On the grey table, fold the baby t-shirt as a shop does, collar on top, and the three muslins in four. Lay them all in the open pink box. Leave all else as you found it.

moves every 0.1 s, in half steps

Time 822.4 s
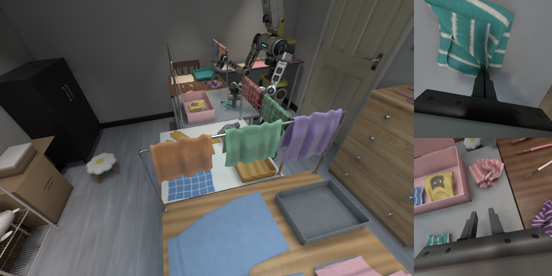C539 R502657665444582488480500598025e588653694 L549698594500600499600500508002e615650566

L502496501500498500507
L504492502500496500500
L505488503500492500500
L506484505500490500500
L509488509500486500500
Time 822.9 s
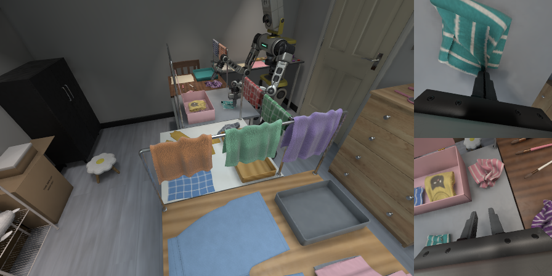C539 R502657665444582488480500598025e588653694 L550695595500600499599500515002e615650566

L512492511500484500500
L516496513500486500500
L514496516500486500500
L514498516500484500500
L514500516501484498500
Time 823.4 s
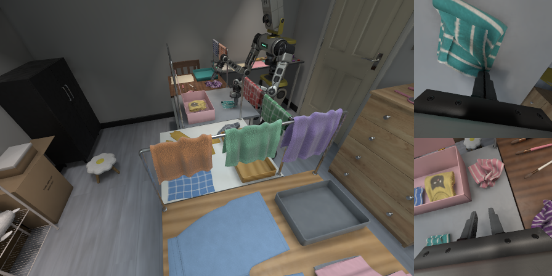C539 R502657665444582488480500598025e588653694 L554694599500600500596500529002e618652569

L514502516501484498500
L512504517500486500500
L509508518500486500500
L508508515500488500500
L506506510500492500500
